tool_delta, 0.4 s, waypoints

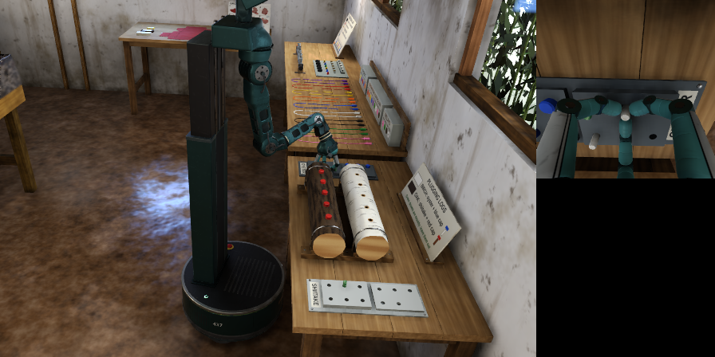R 315 1039 1835, 1 100 0, -87 0 50, 14, tips 0 -16 137, 13 7 137, -14 8 137. Base. Camera 1063, 2 51 86, 100 -5 0

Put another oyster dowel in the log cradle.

R500500500500500500486t500503498i495497498m505497498 B500500500
